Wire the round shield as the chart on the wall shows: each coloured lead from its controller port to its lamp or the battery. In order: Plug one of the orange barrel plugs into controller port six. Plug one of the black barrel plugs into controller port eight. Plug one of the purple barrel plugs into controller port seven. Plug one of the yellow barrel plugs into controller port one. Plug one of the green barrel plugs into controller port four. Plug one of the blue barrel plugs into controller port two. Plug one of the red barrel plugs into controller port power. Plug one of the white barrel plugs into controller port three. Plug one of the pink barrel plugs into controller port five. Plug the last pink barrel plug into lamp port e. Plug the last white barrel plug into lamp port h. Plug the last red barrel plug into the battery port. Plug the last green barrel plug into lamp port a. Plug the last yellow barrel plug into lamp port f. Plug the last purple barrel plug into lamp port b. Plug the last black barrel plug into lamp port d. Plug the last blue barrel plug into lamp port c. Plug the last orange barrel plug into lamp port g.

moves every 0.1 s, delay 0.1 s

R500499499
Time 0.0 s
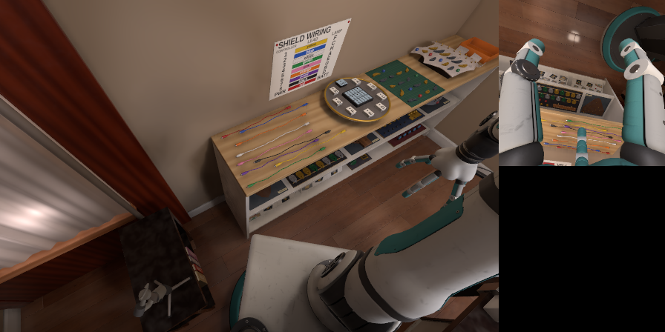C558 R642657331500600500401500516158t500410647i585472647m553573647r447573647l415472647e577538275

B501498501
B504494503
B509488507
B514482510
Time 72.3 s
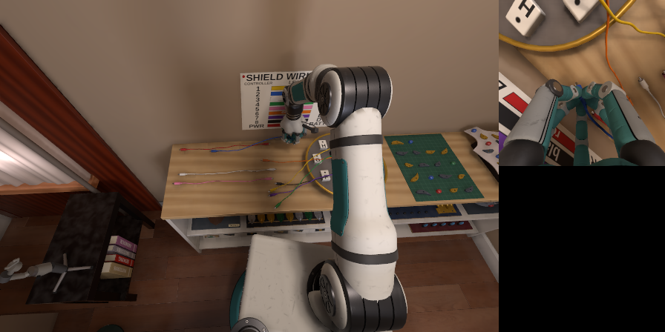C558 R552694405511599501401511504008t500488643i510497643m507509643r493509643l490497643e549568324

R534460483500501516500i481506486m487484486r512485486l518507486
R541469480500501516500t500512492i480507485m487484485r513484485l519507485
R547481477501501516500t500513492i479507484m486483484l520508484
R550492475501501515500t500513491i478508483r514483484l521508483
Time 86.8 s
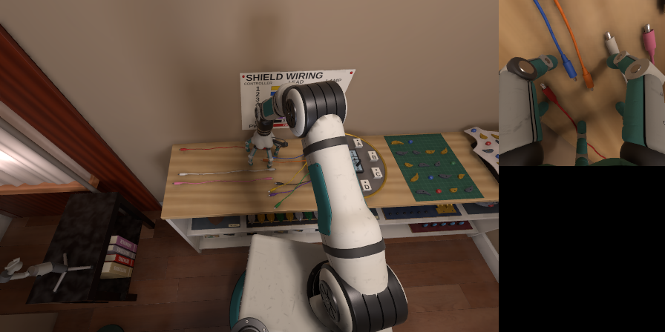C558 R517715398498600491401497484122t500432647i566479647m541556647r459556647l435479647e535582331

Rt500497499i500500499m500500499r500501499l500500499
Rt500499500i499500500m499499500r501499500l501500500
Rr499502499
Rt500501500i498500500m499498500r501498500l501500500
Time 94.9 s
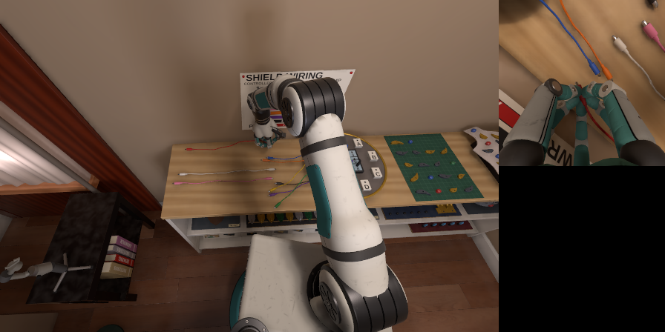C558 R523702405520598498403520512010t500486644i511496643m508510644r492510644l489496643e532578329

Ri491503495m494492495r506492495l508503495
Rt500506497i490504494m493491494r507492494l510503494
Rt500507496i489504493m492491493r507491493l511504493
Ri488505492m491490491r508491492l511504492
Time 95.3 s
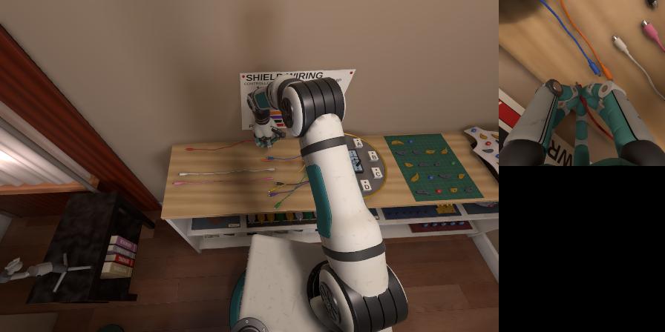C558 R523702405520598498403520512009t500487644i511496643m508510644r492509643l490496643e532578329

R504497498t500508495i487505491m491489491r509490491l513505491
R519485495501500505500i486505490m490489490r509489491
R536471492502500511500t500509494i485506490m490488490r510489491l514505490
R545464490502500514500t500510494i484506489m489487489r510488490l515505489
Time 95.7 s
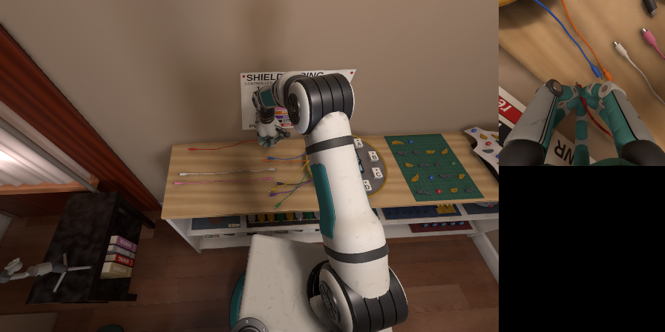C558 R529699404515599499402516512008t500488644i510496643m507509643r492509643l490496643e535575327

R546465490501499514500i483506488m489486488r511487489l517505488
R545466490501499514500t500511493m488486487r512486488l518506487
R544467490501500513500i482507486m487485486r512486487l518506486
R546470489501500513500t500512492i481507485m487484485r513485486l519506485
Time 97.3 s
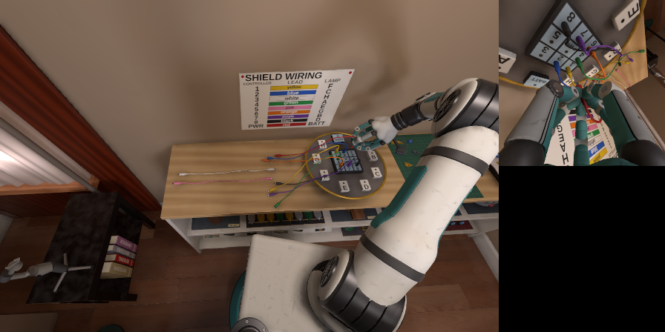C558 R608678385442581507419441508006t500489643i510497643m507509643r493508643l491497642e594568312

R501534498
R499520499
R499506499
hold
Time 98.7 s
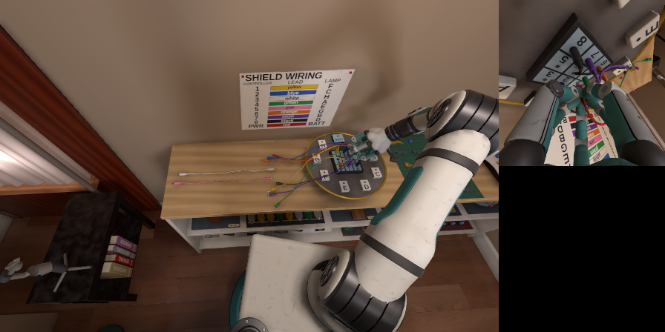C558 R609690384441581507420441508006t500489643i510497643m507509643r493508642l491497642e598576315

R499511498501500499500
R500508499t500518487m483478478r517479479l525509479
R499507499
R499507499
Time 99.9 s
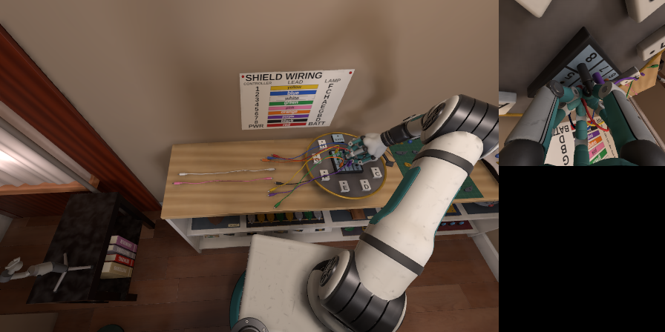C558 R609697384442581508419442507006t500490642i510497643m507509643r493508643l491497642e599580317

hold
hold
hold
hold
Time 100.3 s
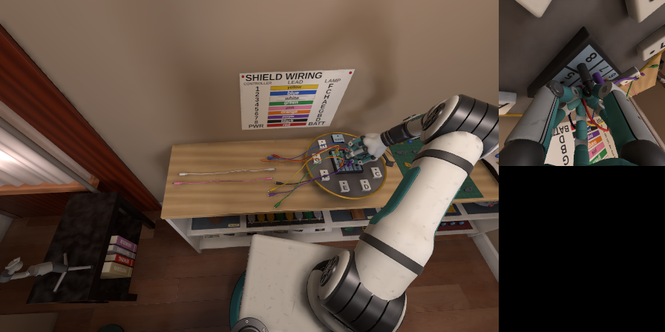C558 R609697384442581508419442507006t500490642i510497643m507509643r493508643l491497642e599580317

R499502499t500512492i480506486m487482485r513484486l519506486
R499500499t500509494i484505489m489485488r511487489l515505489
Rt500505497i489503493m493490493r508492493l510503494
R499500499t500497501i501500500m499500499r501501500l499499500
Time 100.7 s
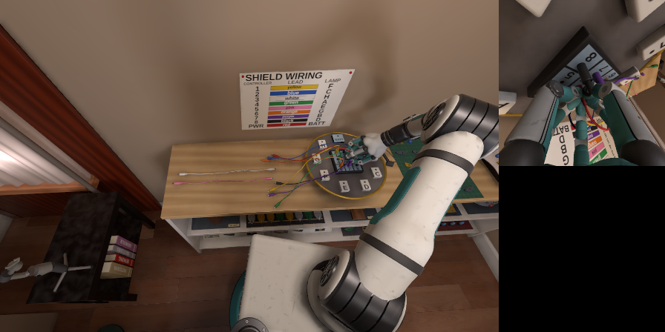C558 R609697384442581508419442507007t500489643i510497643m507509643r493508643l491497643e599580317

Rt500491503i509497503m504507502r496508503l491497503
Rt500490504i510497504m505508503r495509504l489497504
Ri510496504m505508503r495509503l489497504
R499497499i510497504m503504502r497505502l494498502
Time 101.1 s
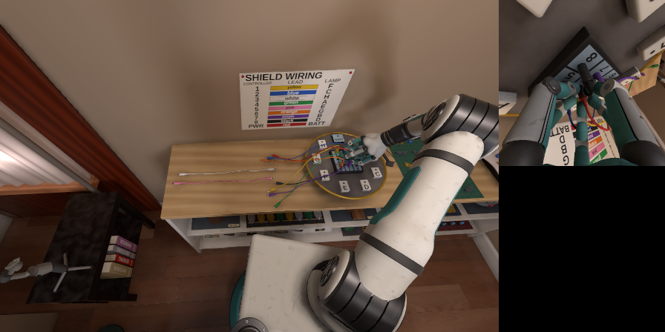C558 R609697384442581508419442507022t500481646i516494645m511515645r489515646l482494646e599579317

R502484498t500495501i511497503m502503501r498503501l496499501
R507469497500501499500t500497500i510499502m501500500r499500500l499500500
R510457497499501492500t500496500i510499501m502502500r498502500l497499500
R507454498498500485500t500499500i499501499m501501500r499501500l500499500
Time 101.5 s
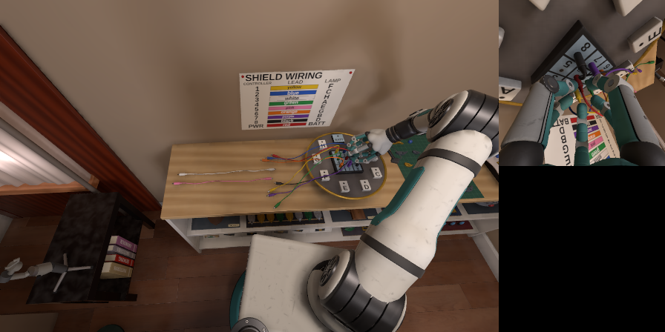C558 R611689383444583508418444508030t500476647i526491648m513518647r486519647l478493647e598575315

R490462499497499478500t500499500m501502500l499499500
R470475499497498475500t500501500i495501499m500501500
R454488498499497480500i497501499m499500500
R446497497500497488500t500502500i497501500m499499500r501499500l501501500
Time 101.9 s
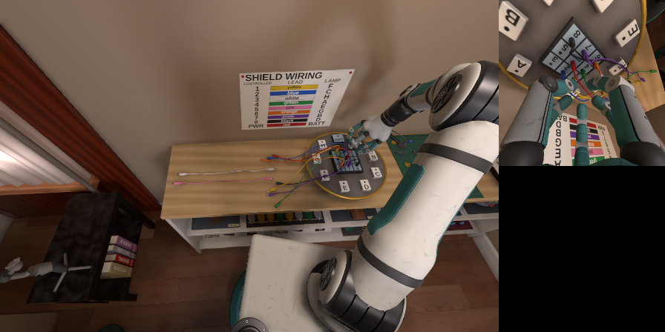C558 R605675383473596505404472508033t500475647i524492647m514520647r486520647l477492647e584558308

R444501497500498492500i498501500
R444501497500498492500t500502500m499498500r501498500l502501500
R443501497500497492500i498500500
R443502496500497492500t500502500i498501500r501498500l502501500
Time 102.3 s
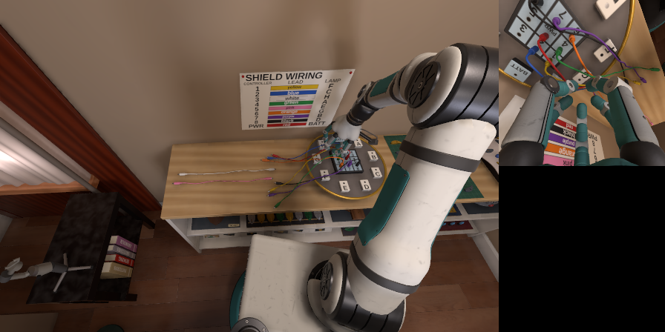C558 R581676382486599504401486504029t500477647i522493647m513519647r486518647l478493647e569550304

R444504496500497492500m499499500
R445506497500497493500
R447513497499497493500
R449521497499497492500
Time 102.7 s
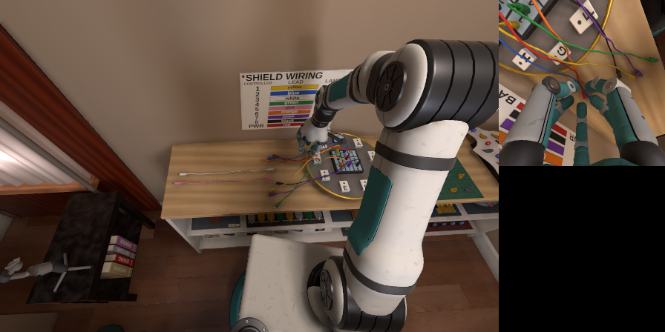C558 R557678381498600504400498500026t500479647i520494647m512518647r487517647l480494647e556547303

R451526497500497492500
R452527497500497493500
R453527497500498493500
R455528497499498493500
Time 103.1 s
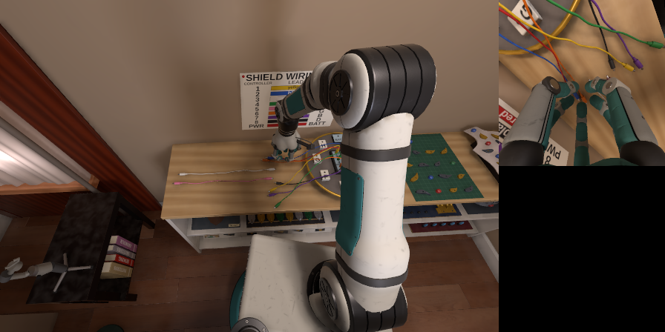C558 R536690380510599503401510495026t500479647i520494647m512517647r487517647l480494647e544552309

R460532497499497493500
R468533498500497493500
R482521498
R495507499
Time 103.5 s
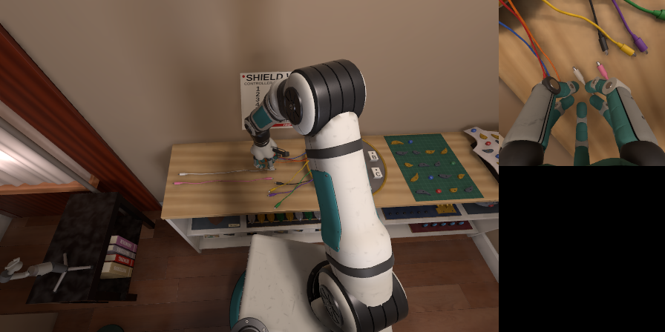C558 R520704379521598502403521492026t500479647i520494647m512517647r487517647l480494647e531562317

hold
hold
R500499499500500500500
hold
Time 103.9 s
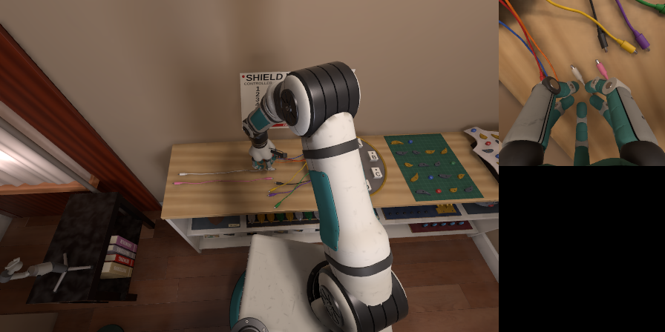C558 R520704380521598502403521492026t500479647i520494647m512517647r487517647l480494647e529564318

R505507499
R514522500500502500500
R516529500
R509524500
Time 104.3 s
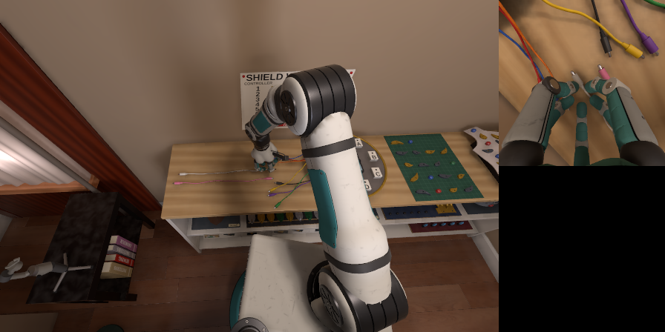C558 R523711380521598501402521493026t500479647i520494647m512517647r487517647l480494647e530566320

R505513499
R507504499
R509503498t500500501i499500499m500499499r501499499l501500499
R507503499t500501499i494501497m497495497r504495497l506501497
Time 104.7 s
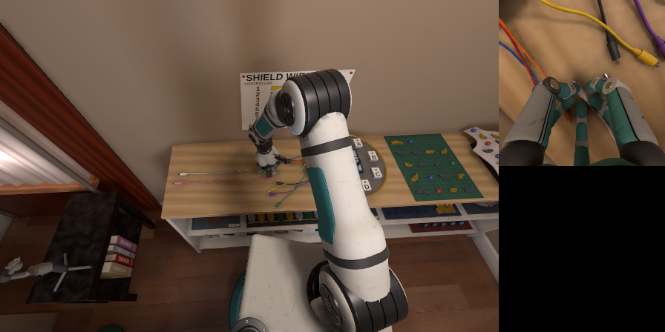C558 R526715381521598502403522494025t500481646i520494647m512517647r487517647l480494647e530570324

R505503499t500503499i493502497m496494497r505494497l507502497
R504501498t500503498i494502497r504495497l506502497
hold
R502500498
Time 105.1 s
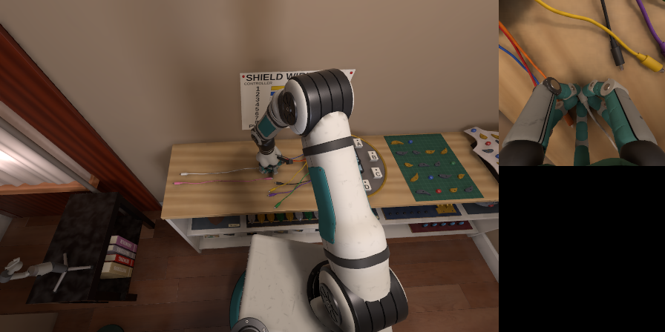C558 R527716380521598502403521494017t500483645i514496644m510514645r491513645l486496644e531571324

Rt500501500
Ri499500500
hold
Rm498497498r502497499l501500500
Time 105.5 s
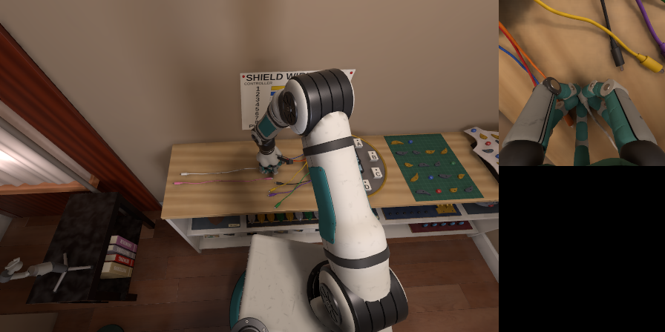C558 R528716380521598502402521493017t500483645i513496643m510514645r491513645l487496643e532570324

R502498498
R502492498
R501484499t500502499i499501499
R500475499t500503498i497501498m497496498r503496497l503501499
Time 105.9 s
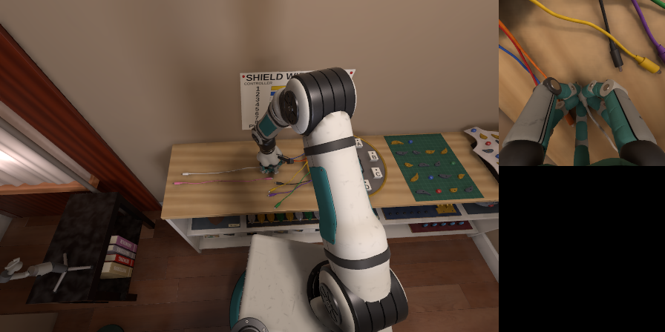C558 R528714380521598502402521493014t500483645i513496644m509512644r491511644l488496643e532570323

R500467499t500504498i496502498m497496498r504496497l504501498
R500471499i495502498m497496498r504495497l505502498
R501484499t500504498i494502497m496495497r504495496l505502497
Ri493502496m495494496r505494496l506503496
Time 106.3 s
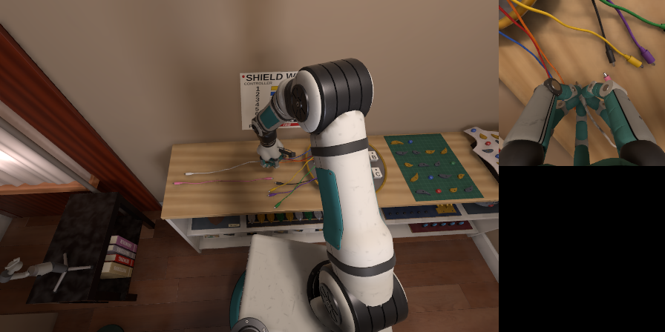C558 R528703380521598502402521494011t500486644i512496643m508510643r492510644l489496643e533562318

Rt500504498i492503495r506494495l507503496
Rt500505498i491503495m494493495r506493495l508503495
Rt500506497i490504494m494492494r507492494
Rm493491494l510504494
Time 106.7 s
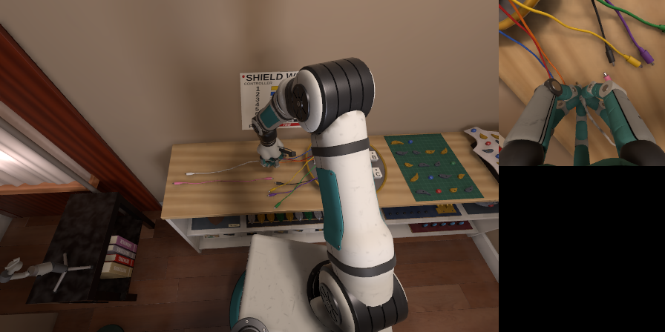C558 R528702380521598502402521493009t500487643i511496643m507510643r492509643l489496643e534562317

Rt500507496i489505492m493491493r508491493l511504493
R502499499i488505492m492490492r508490492l512504492
Rt500508495i487505490m492489491r509489491l513505491
Ri486506490m491488491r510489491
Rt500509495i485506489m490487490r510488490l515505490
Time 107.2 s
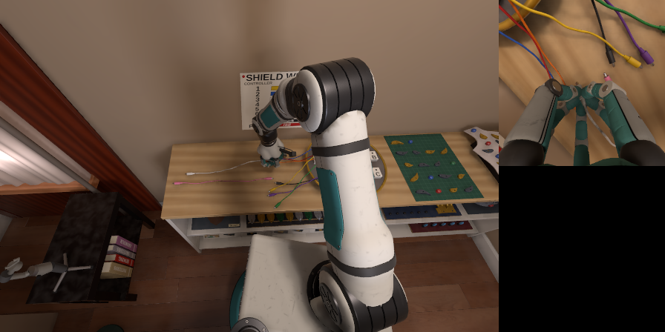C558 R528702380521598502402521493008t500487643i511496643m507509643r493509643l490496643e534562317

Rt500510494i484506489m490487489r511487489l516505489
R507493499500501502500i483507488m489486488r511486488l517506488
R524479502501502507500t500511493i482507487r512486487l517506487
R539466504502502512500i481507486m488485487r513485487l518507486
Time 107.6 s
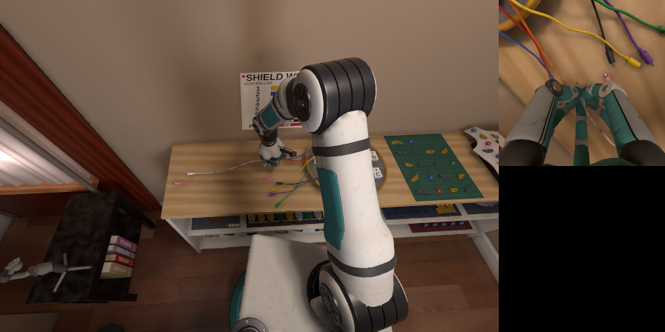C558 R529702380520598501402520494007t500488643i510496642m507509642r493508643l490496642e535561317

R544461505502502513500t500512492i480508485m488484486r513484486l519507485
R543462505502502513500t500513492i480508484m487483485r514484485l520507485
R543463505501502513500i479508484l521507484
R545467505501502513500m487483484r514483484
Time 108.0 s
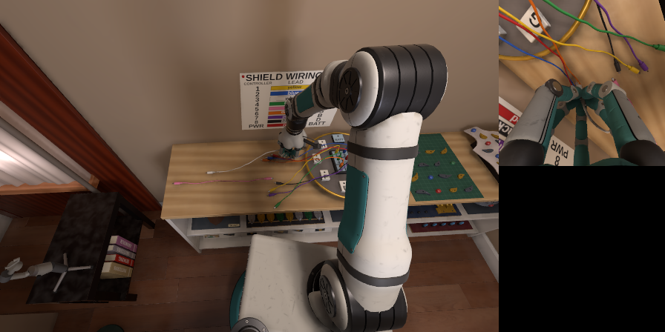C558 R545687383502600504400502497007t500488643i510496642m507509642r493508643l490497642e549551309

R549475506501503514500i479508483
R553484506501503514500m486483484
R556492507501502513500
R557497507501502513500
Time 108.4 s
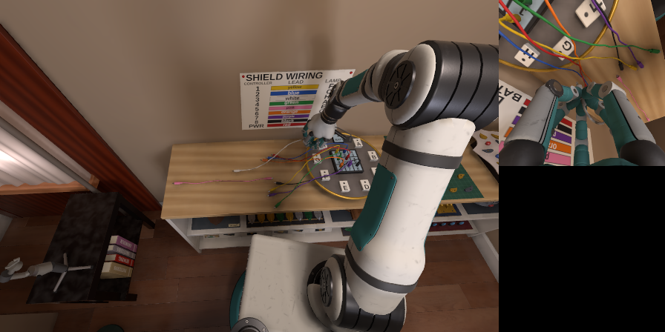C558 R566676386482598506402481501007t500488643i510497642m507509642r493508643l490497642e563549305

R557498507501502513500
R557497506501502513500
R557497506501502513500
R556498507500502513500
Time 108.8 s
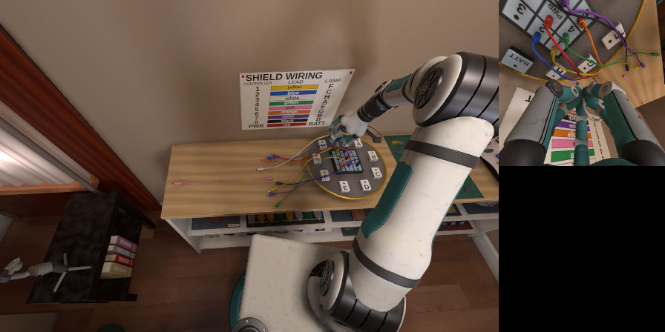C558 R589674389463592508407462504006t500488643i510497642m507509642r493508643l490497642e578556309

R554499507500502513500t500513491i478509482m485482483r515483483l522507482
R548506505500502511500t500514490i476509480m485481481r516482482l524508480
R534520503500502508500t500515489i475510478m484480480r517481480l525508479
R519532502501501505500t500515490r517481481
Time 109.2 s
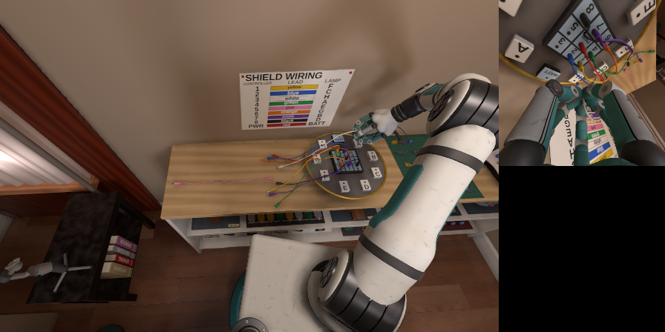C558 R612675392446584509416446506006t500488643i510497642m507509642r493508643l490497642e595571314

R508537501
R501531499
R499516499t500517488i475508480m484479480r517479479l524508480
hold
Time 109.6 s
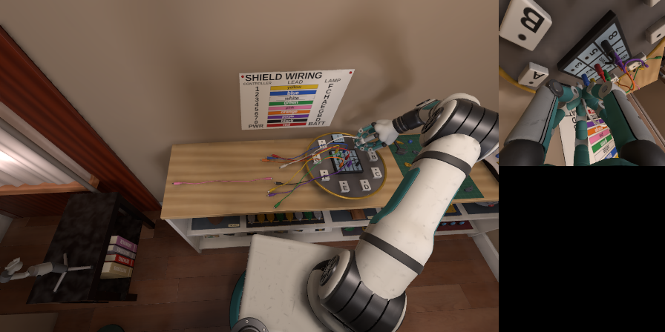C558 R617689393442581510419442506006t500489642i510497642m507509642r493508643l490497642e601584318

hold
hold
hold
hold
